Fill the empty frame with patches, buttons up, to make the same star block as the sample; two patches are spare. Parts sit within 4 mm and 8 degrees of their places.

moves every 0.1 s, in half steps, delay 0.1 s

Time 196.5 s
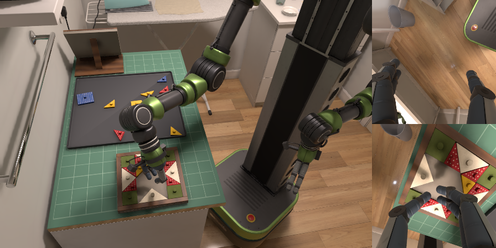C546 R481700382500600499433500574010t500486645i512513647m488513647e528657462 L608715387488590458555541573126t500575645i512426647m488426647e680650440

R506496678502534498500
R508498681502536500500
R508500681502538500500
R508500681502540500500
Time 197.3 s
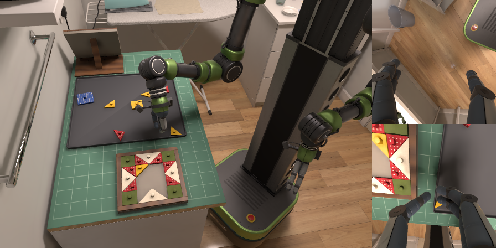C546 R483699438500600499469501595010t500486645i512513647m488513647e553669493 L608714387488590458555541573126t500575645i512426647m488426647e680650440

R506502680502560500500
R506510680502564500500
R506518680502568500500
R507528676502570498500
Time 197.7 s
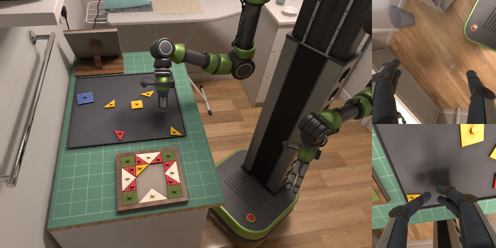C546 R484699467500600499501501600010t500485645i512513647m488513647e567668497 L608714387488590458555542573126t500575645i512426647m488426647e680650440

R506534668502568498500
R505534654504564501500
R504532635504558501500
R503526609504546501500
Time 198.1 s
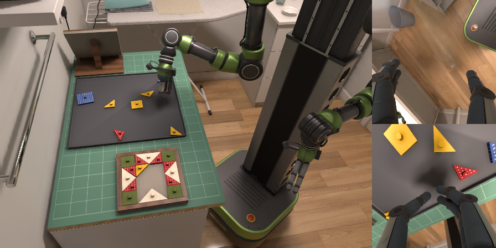C546 R484704493500600498537501593010t500486645i512513647m488513647e574668493 L608714387488590458555542573126t500575645i512426647m488426647e680650440

R504524582504536501500
R502518555502524500500
R502512533
R499506516
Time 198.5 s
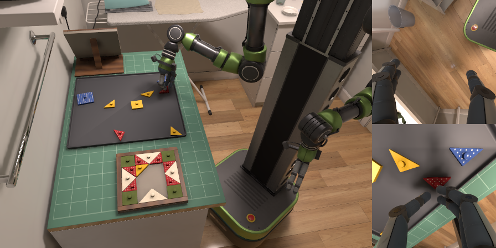C546 R485708505500600499554501584010t500486645i512513647m488513647e574667490 L608714387488590458555542573126t500575645i512426647m488426647e680650440

hold
R499502504502502500500
hold
hold
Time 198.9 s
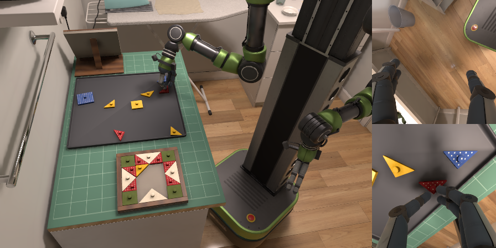C546 R485708507500600500556501583010t500486645i512513647m488513647e574667490 L608714387488590458555542573126t500575645i512426647m488426647e680650440

hold
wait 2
R501500496
hold
hold
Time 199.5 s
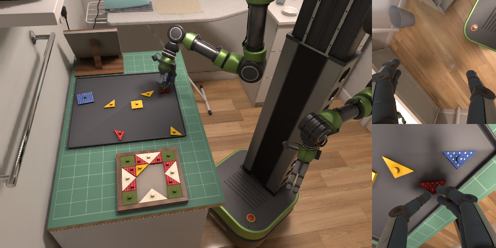C546 R485708507500600500556500583010t500485645i512513647m488513647e574667490 L608714387488590458555542573126t500575645i512426647m488426647e680650440

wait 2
R502508500
R502514500
R502518498
R502516498
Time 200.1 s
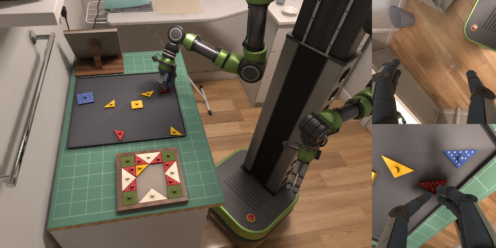C546 R485710507500600500556500583010t500486645i512513647m488513647e574667490 L608714387488590458555542573126t500575645i512426647m488426647e680650440

hold
R500504500
hold
Rt500504500i500496500m500495500
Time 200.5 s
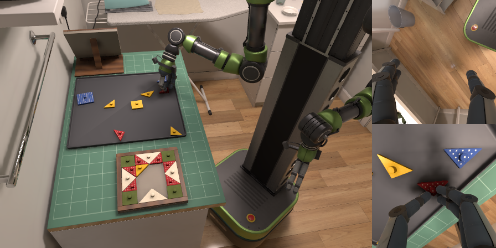C546 R485711506500600500556500583010t500486645i512513647m488513647e575667490 L608714387488590458555542573126t500575645i512426647m488426647e680650440

Rt500505500i500495500
Rt500505500m500494500
Rt500505500i500495500m500494500
Rt500505500i500495500
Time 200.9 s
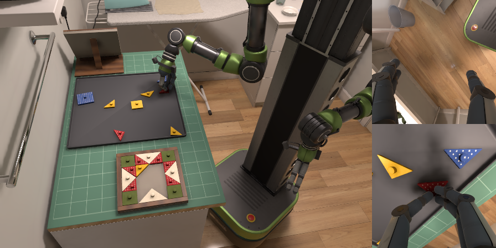C546 R485711506500600500556500583000t500491646i512509647m488507647e575667490 L608714387488590458555542573126t500575645i512426647m488426647e680650440

Rt500502499i500498499m500498499
Rt500503498i500497498m500498498
hold
Rt500504499i500496499m500497499
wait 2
R502494500
R502484500
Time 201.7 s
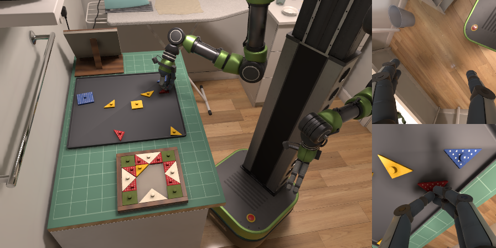C546 R485711506499600500556500583000t500493645i512507647m488503646e575667490 L608714387488590458555542573126t500575645i512426647m488426647e680650440

R500466500
R500452500
R500450500
R500456500
